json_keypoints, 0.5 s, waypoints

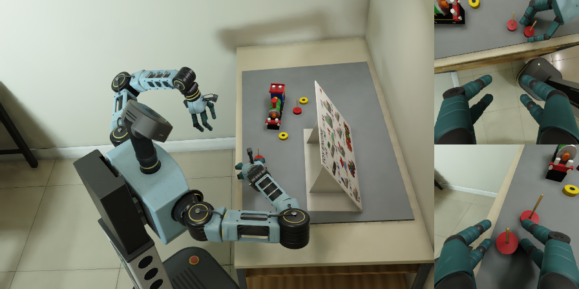R 430 -10 815, 33 70 -63, 91 -42 1, 47, tips 19 -32 131, 19 31 131, -19 33 131, -19 -34 131. L 382 171 968, 16 -20 -97, -77 -64 0, 46, tips 19 31 131, 19 -31 131, -19 -32 131, -19 32 131. Base. Camera -253 -981 2213, 34 60 -72, 79 -60 -13
{"right": {"points": [390.0, -94.2, 890.7, 399.0, 4.0, 814.5, 460.1, -24.2, 815.1], "thumb": [18.6, -32.1, 130.9], "index": [18.6, 31.4, 130.9], "middle": [-18.6, 32.5, 130.9], "ring": [-18.6, -34.1, 131.4]}, "left": {"points": [362.3, 194.6, 1084.1, 356.6, 149.3, 968.2, 407.5, 191.9, 968.1], "thumb": [18.6, 31.5, 131.3], "index": [18.6, -31.1, 130.7], "middle": [-18.6, -31.6, 131.1], "ring": [-18.6, 31.7, 131.2]}, "base": [0.0, 0.0, 0.000]}

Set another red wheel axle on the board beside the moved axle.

{"right": {"points": [390.2, -94.1, 920.1, 398.9, 4.2, 843.9, 460.3, -24.1, 844.5], "thumb": [18.6, -31.7, 131.1], "index": [18.6, 31.8, 131.0], "middle": [-18.6, 32.0, 130.9], "ring": [-18.6, -32.8, 131.4]}, "left": {"points": [362.2, 195.0, 1084.3, 356.6, 149.4, 968.5, 407.8, 192.3, 968.4], "thumb": [18.6, 31.6, 131.0], "index": [18.6, -31.4, 130.8], "middle": [-18.6, -31.3, 131.1], "ring": [-18.6, 31.4, 131.2]}, "base": [0.0, -0.2, 0.000]}
